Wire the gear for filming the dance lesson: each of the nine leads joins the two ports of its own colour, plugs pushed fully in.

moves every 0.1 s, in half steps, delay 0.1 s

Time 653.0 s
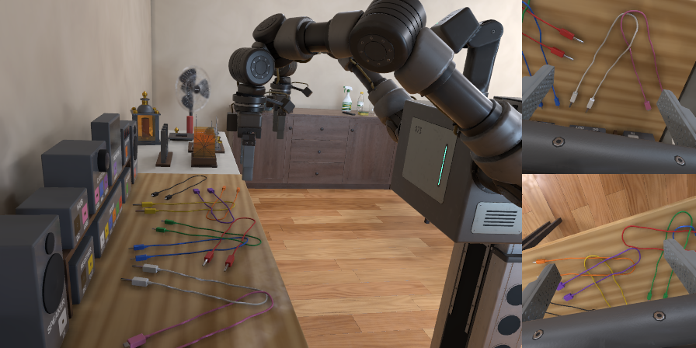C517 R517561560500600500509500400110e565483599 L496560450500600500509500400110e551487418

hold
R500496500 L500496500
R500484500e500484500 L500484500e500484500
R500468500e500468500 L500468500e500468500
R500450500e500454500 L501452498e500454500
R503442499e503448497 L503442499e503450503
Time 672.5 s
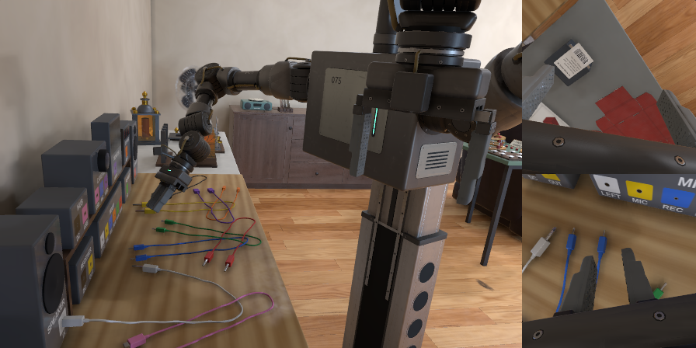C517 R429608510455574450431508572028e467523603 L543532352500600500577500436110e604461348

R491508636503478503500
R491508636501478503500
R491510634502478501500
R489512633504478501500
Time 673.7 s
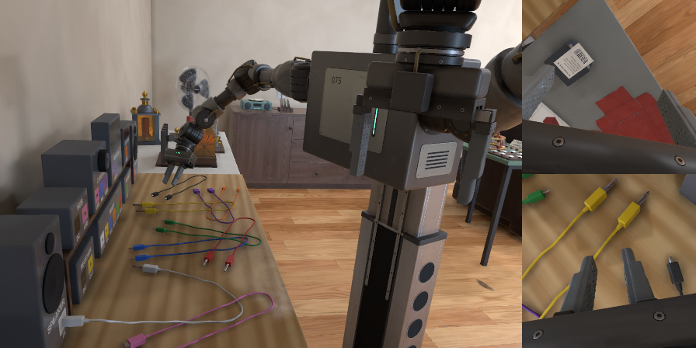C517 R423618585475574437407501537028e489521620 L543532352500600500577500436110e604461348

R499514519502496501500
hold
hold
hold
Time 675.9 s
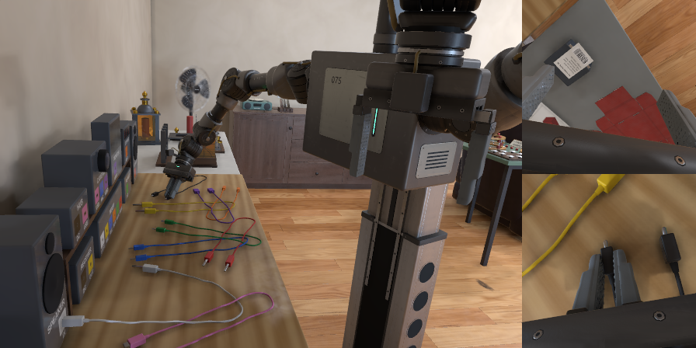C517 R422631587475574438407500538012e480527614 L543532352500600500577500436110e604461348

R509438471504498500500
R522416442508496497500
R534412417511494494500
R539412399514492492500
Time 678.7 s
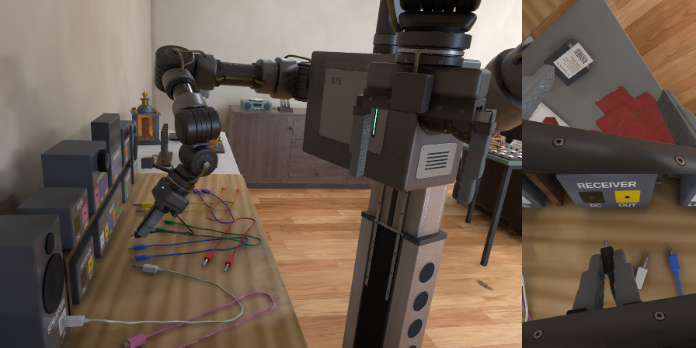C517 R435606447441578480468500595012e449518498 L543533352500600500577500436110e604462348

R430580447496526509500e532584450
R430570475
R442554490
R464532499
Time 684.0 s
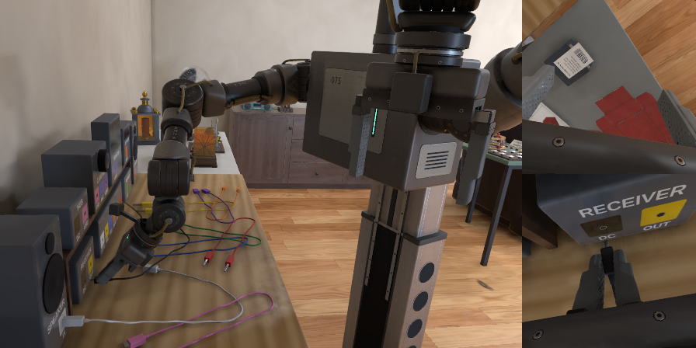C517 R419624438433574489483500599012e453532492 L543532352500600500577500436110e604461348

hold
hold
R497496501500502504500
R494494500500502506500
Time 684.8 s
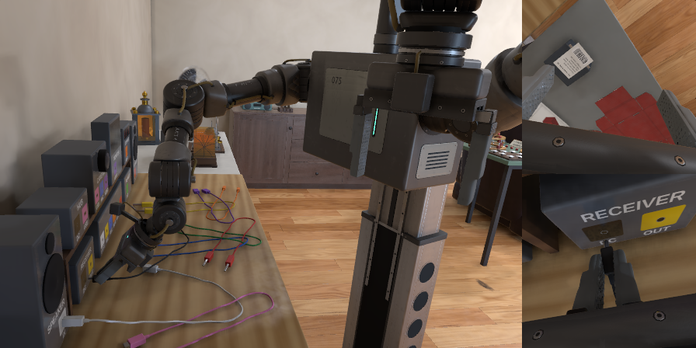C517 R417623437431572489484499599012e454533491 L543533352500600500577500436110e604461348

R484498498
R485498499
hold
R489500500
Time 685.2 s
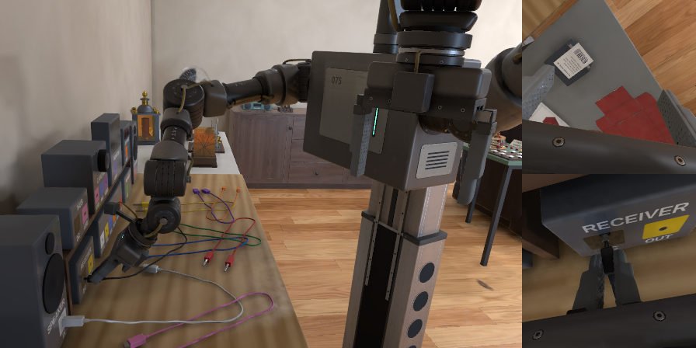C517 R415623437431572489483499599012e454532492 L544532352500600500577500436110e604461348

R492502499
hold
hold
R482502497
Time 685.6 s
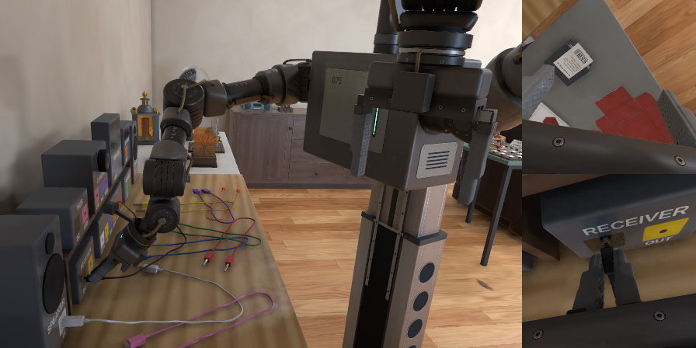C517 R415623437431572489483499599012e454532492 L543532352500600500577500436110e604461348

R470502495
R460502493
R455502494
R455502494
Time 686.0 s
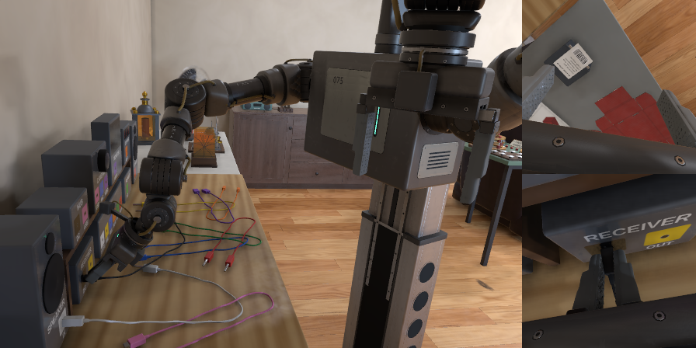C517 R413623437433573490483499599012e454532492 L545532353500600500577500436110e604461348

R459502495
R475504497
R492504499
R500504500e501500498
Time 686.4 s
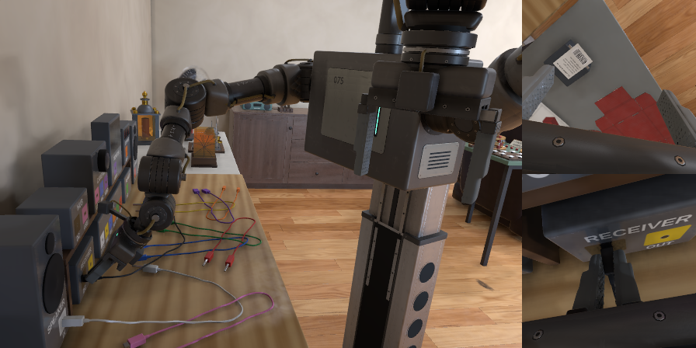C517 R413623437433573489483499599012e453532492 L544532352500600500577500436110e604461348

R502502501e501498496
R502502501
R502502501
hold
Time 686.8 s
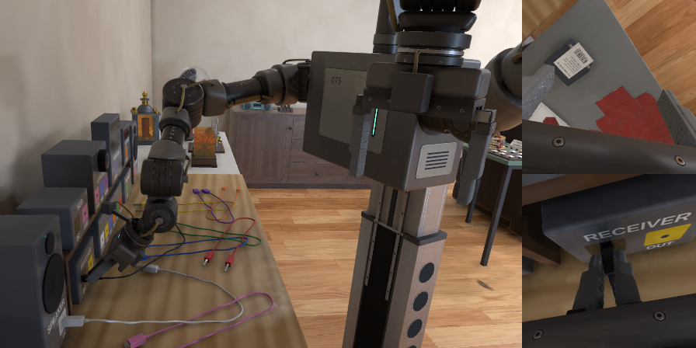C517 R413623437431571489483500599012e453532491 L543532352500600500577500436110e604461348

hold
R486502497
R472502496
R460502493
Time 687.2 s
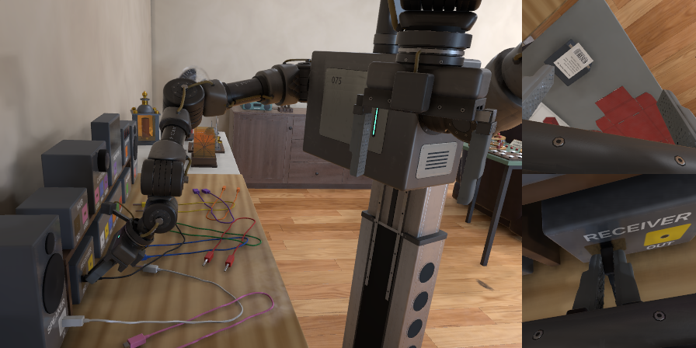C517 R413623437432572489483499599012e454532491 L544532353500600500577500436110e604461348

R449502493
R447502492
R451502494
R472502496
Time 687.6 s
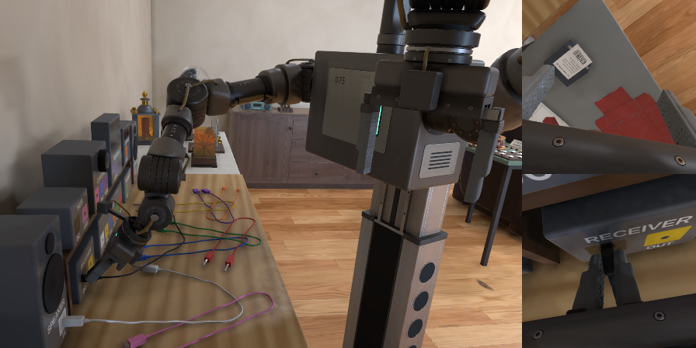C517 R413623436434574490483499599012e454532491 L545532353500600500577500436110e605461348

R494502500
R502502501
R506502502
hold
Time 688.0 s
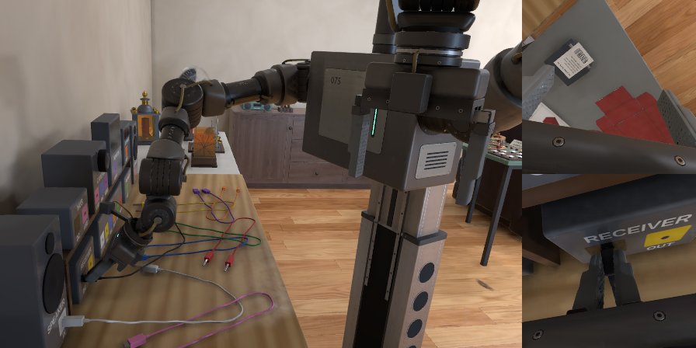C517 R413623436431572489483500599012e453532492 L543533352501600500577500436110e604461348

R504502501
hold
hold
R504502500501500498511
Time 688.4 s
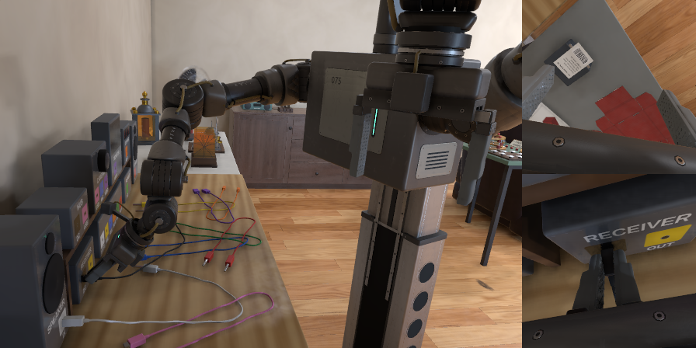C517 R413623437431571489483500599012e453532492 L543533352500600500577500436110e604461348

hold
hold
hold
R506496502
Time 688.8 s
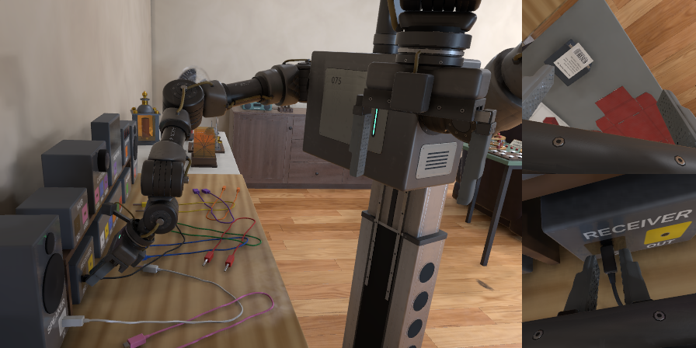C517 R414623436431572489483500599023e454533492 L543533352500600500577500436110e604461348

R522478509500502496500
R544458519501504487500
R553446552504512474500e474446535
R548446587504524461504e466434555
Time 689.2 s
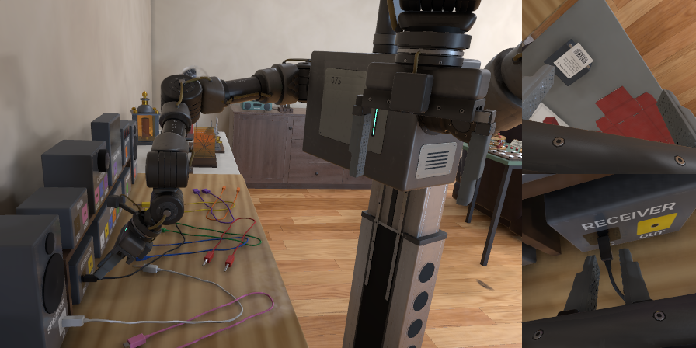C517 R421617441437577491486500599023e451527495 L543533352500600500577500436110e604461348

R533456620502534460500e463430574
R523468635501538468500e465434579
R513480644500540477500e471444585 Le500500500
R509486643499542480500e474458595
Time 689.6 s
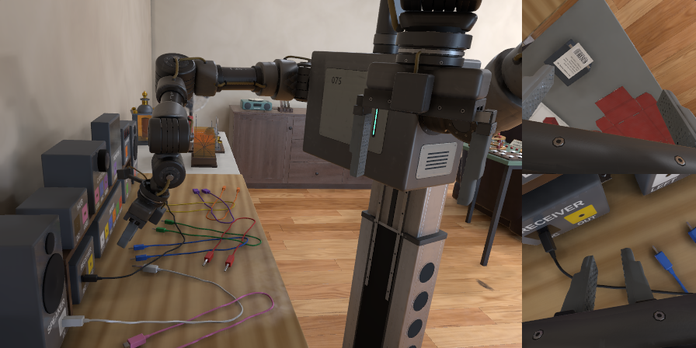C517 R426610465454589504509500600027e444515510 L543532352500600500577500436110e604461348

R505492643499542485500e478470601
R502494644498542489500e484470597
R500496644499542491500e490476599
R500498644498542495500e494484609
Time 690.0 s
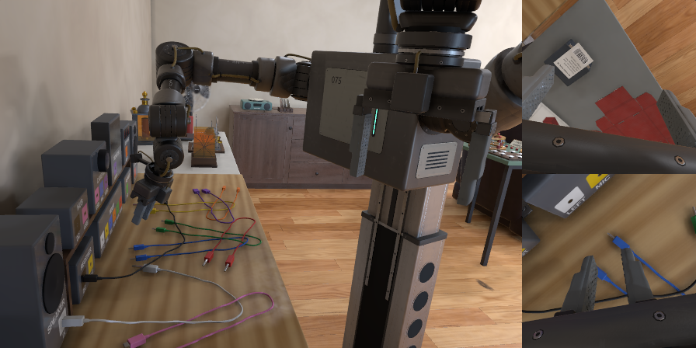C517 R426609492464592514536500593027e441509529 L543532352500600500577500436110e604461348

R498502643500542496500
R497502642501542498500
R495506640502542501500
R495508640503540503500
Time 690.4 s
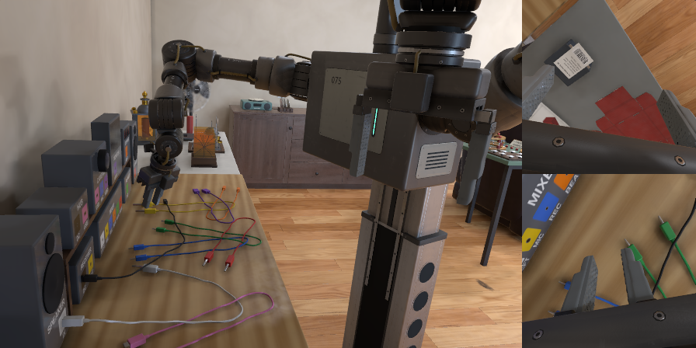C517 R426609520470593523561500579027e441509551 L543532352500600500577500436110e604461348

R494510639505540504500e520506593
R495512642507542505500e523508586
R494516639510542508500e522512571
R493520641515542510500
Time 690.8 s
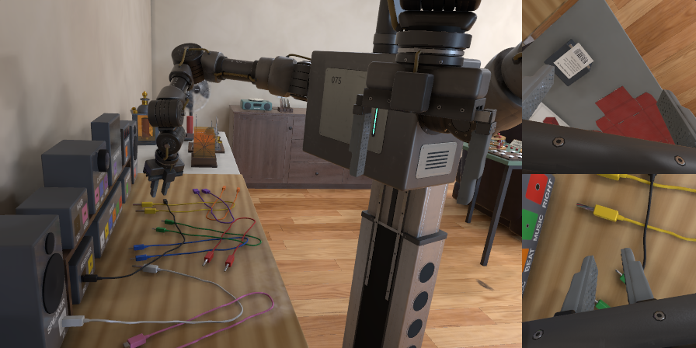C517 R424612547475591534580500559027e446510569 L543532352500600500577500436110e604461348

R490526638523540513500
R490530625528538515500
R494536594535528516500
R496532554533516515500
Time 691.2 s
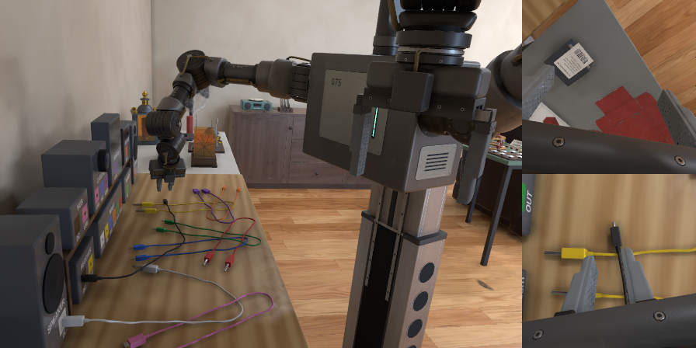C517 R423618571478581554593500538027e447517572 L543532353500600500577500436110e604461348

R498520521522506509500
hold
R501502498
hold
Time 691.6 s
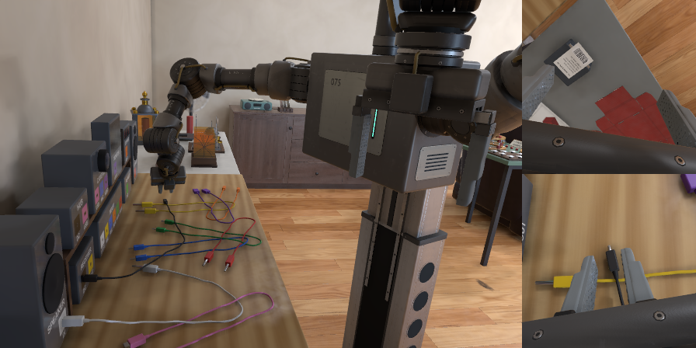C517 R423620574477574563594500535027e444521566 L543533352500600500577500436110e604461348

R500502500500500500500
R499508502
R495522507500496500500
R496536511500494500500
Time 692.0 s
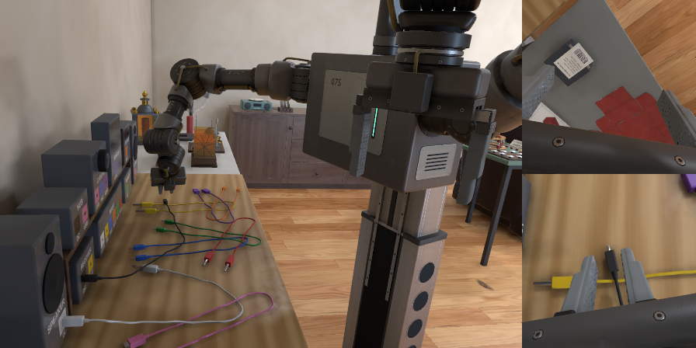C517 R422622574476574563593500536027e444522565 L543533352500600500577500436110e604461348

R497542514e501526492
R497540507e499522487
R499534502
R500524500
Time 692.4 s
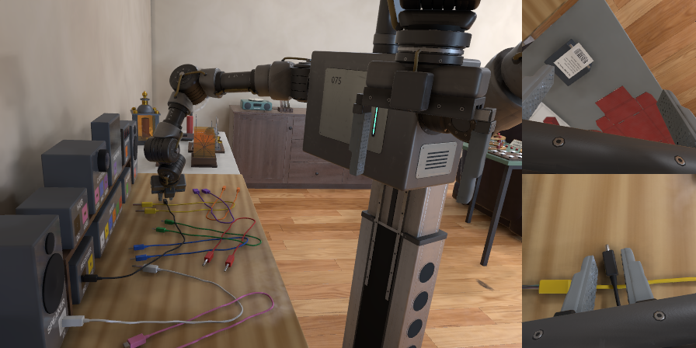C517 R422630576475574562593500537027e444527564 L543532352500600500577500436110e604461348

hold
hold
hold
R502500501500498500473
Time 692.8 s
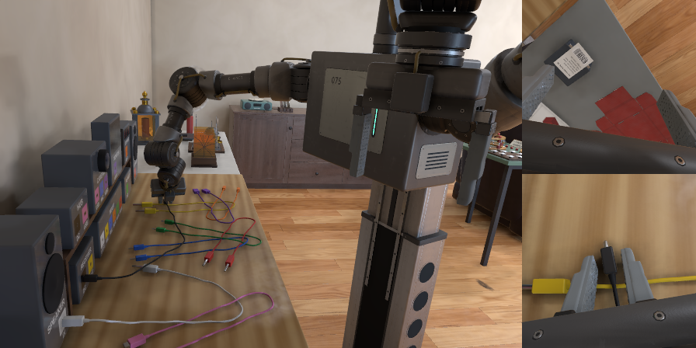C517 R422631576475574562593500537027e444528563 L543532352500600500577500436110e604461348

hold
hold
hold
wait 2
R505472487500498500500
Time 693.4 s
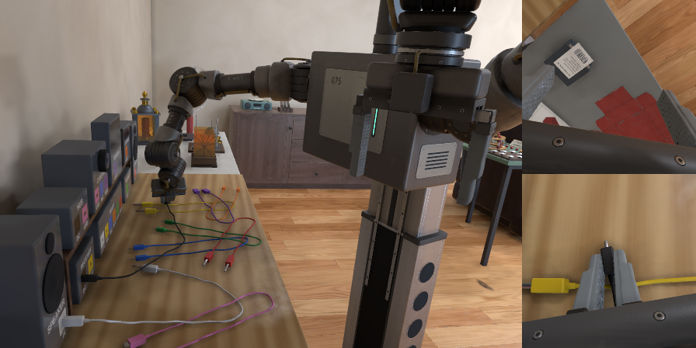C517 R422631576475574562592500538012e445528564 L543532352500600500577500436110e604461348

R512444468498494499500
R523430436494488498500
R536432411494482498500e487454467
R542436392493478497500e481446433
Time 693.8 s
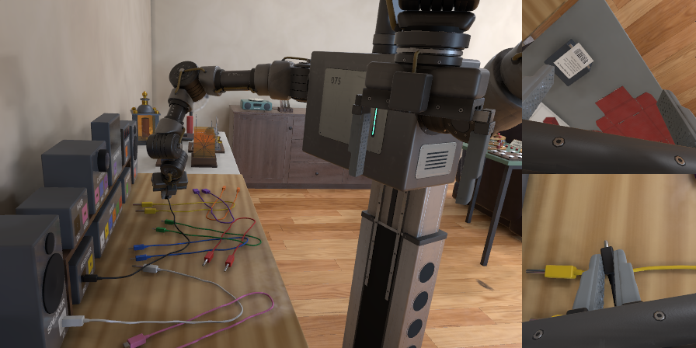C517 R425621568472576559590500543012e444520562 L543532352500600500577500436110e604461348

R544438386493478495500e481438409
R544440386494478493500e486424387
R545440384494478493500e495412369
R546440387494478493500e504418379
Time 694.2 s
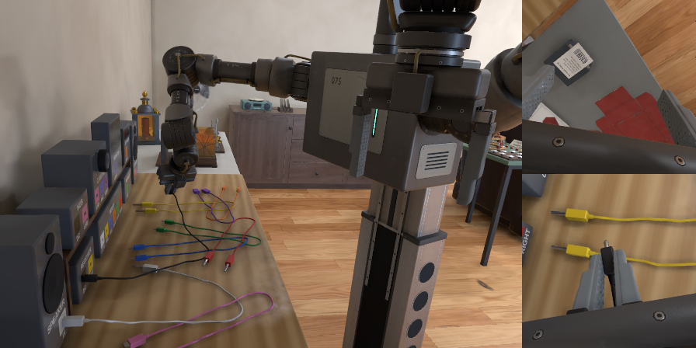C517 R433609546465579550582500557012e441506542 L543532352500600500577500436110e604461348

R546442387494478493500e515424384
R546440385492476493500e527424392
R544442386492476493500e534426400
R544442386494478493500e534436417
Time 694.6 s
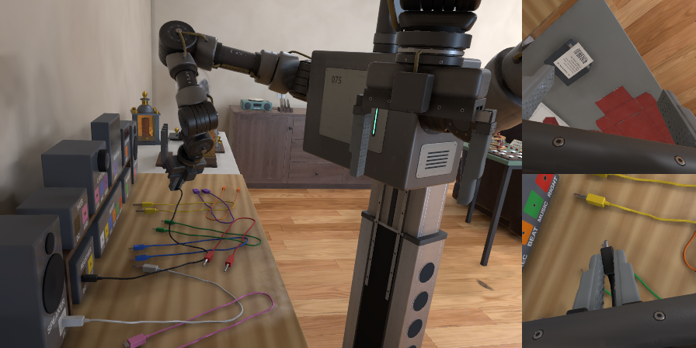C517 R442598524461583541573500569012e445492521 L543533352500600500577500436110e604461348

R544442386494478493500e537440426
R544442386494476493500e538442435
R544442386495476492500e545440440
R545442384495476492500e560428433
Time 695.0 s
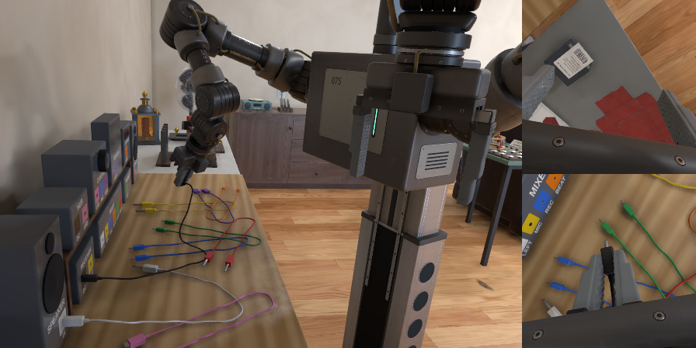C517 R450587502459586531561500579012e453480507 L543532352500600500577500436110e604461348

R543444384495476492500e568426436
R542444381496474494500e565436443
R541446383496474494500e554454454
R539448382496474494500e551462457
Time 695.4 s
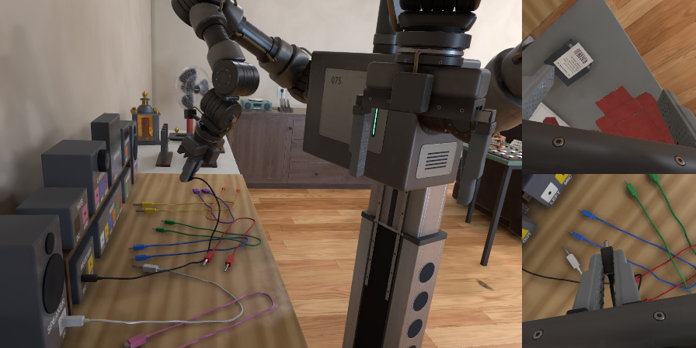C517 R458577482459588523549500587012e463470498 L543533352500600500577500436110e604461348

R535450383498472495500e551468457
R532454377497470497500e554476454
R527458375498468499500e555484451
R515470371500462504500e556494442
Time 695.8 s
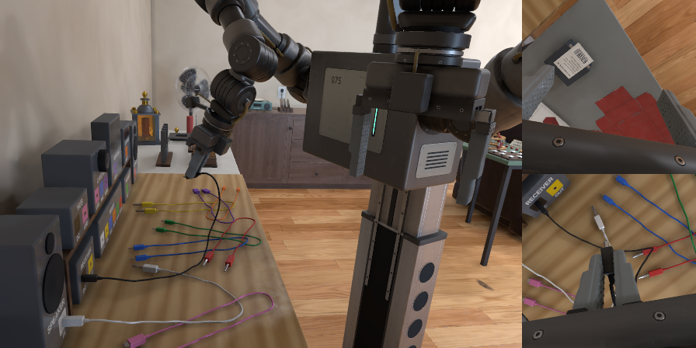C517 R466566456458590513529500596012e476463486 L543533352500600500577500436110e604461348

R496486376502458511500e547512439
R462524410502458522500e522540444
R429562456500464532500
R404586493499468536500
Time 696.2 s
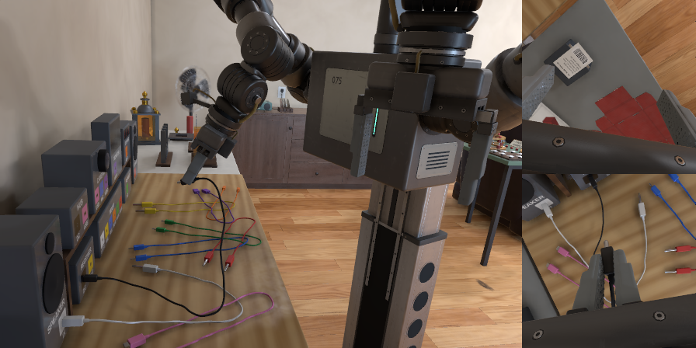C517 R463566435448586502503499600012e481469475 L544533352500600500577500436110e604461348

R397588512497474535500e451592483
R391582516497480531500e438596500
R389572511494484526500e426600521
R386552501495490518500e428582537
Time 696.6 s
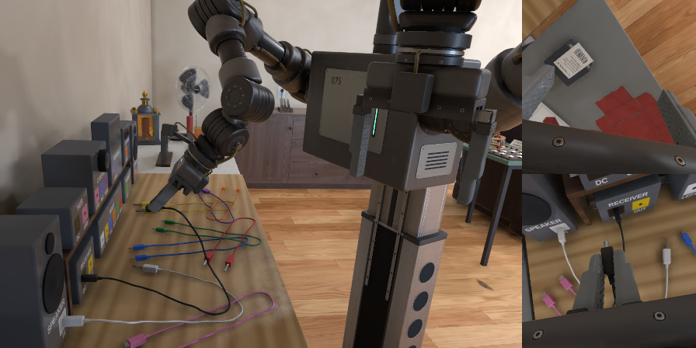C517 R444582436432572492487499599012e471486474 L543532352500600500577500436110e604461348

R386536495e429572550
R402520492499498504500e439558554
R424512496e452546546
R457506501e472528528
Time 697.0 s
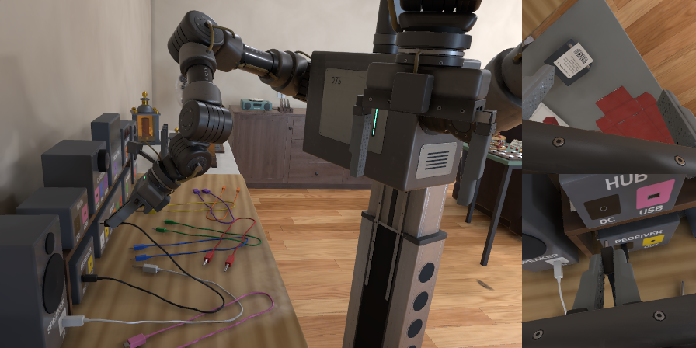C517 R424588434428569488484500599012e460498483 L543533352500600500577500436110e604461348

R482502502
R497500501
hold
hold
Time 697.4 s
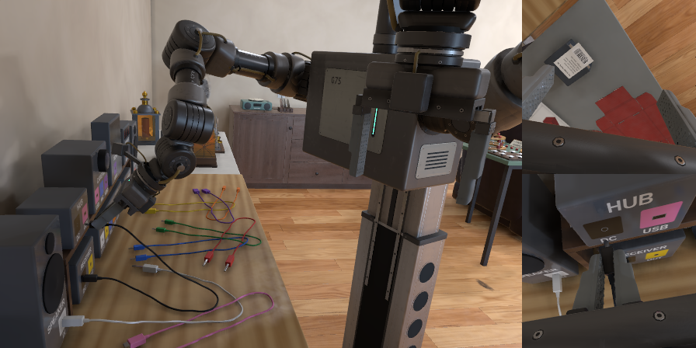C517 R420589434428568488483500599012e458499485 L543533352500600500577500436110e604461348

R489502500502500490500
R482502497504500484500e484502526
R484500498501500485500e482508523
hold
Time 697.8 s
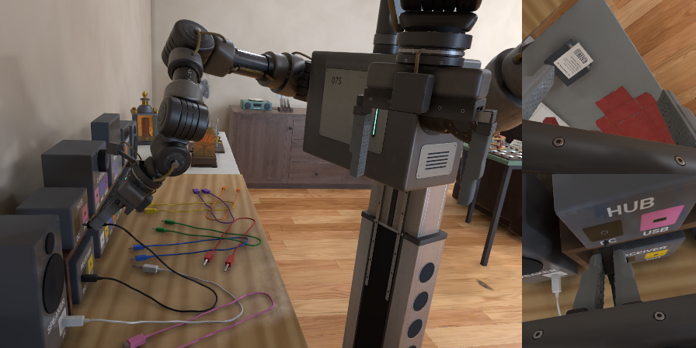C517 R418589433432573489484500599012e456500488 L543532352500600500577500436110e604461348

hold
hold
hold
hold
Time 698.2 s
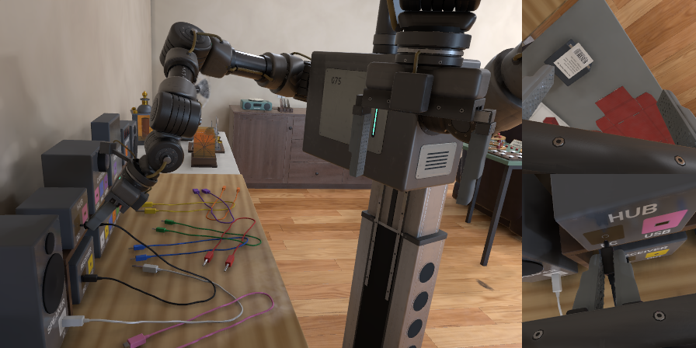C517 R418589433433574489484500599012e456500488 L543533352500600500577500436110e604461348

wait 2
R494500500501500498500
R487500499
R475500497501500498500
R467500496e492512510
